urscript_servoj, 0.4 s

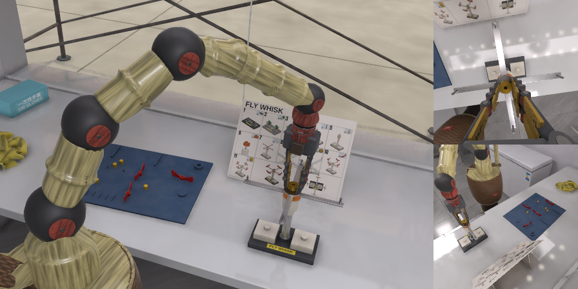R joints 40 26 22 74 0 58 144, 545 -428 249, 0 0 -100, -7 -100 0, 29. Torso joints 261. Base. Camera -560 -587 1094, 78 29 -55, 37 -93 4
servoj([0.6962, 0.4503, 0.3836, 1.2906, 0.0023, 1.0176, 2.5158])
rq_move(199)
set_torso([0.261])
set_base([0.000, 0.000, 0.0000])

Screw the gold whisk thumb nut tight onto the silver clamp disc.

servoj([0.6967, 0.4523, 0.3836, 1.2881, 0.0062, 1.0200, 2.9392])
rq_move(174)
set_base([0.000, 0.000, 0.0002])
